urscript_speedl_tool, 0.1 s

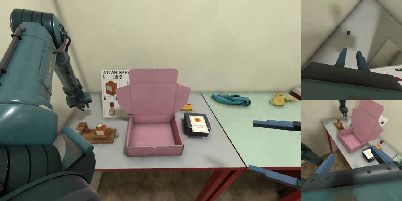R 269 274 182, -68 45 58, 43 -39 81, 110. L -403 469 570, -23 87 43, 88 0 47, 30. Base. Head 34 36. Camera 555, 0 59 80, 100 0 0

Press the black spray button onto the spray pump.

speedl(in_tool([0.000, 0.000, 0.000, 0.00, 0.00, 0.00]), a=5) # right
rq_move(0) # right
speedl(in_tool([0.128, -0.050, 0.175, 0.13, 0.11, -0.20]), a=5) # left
rq_move(185) # left
set_base([0.000, 0.000, 0.00])
set_head([0.00, 0.00])
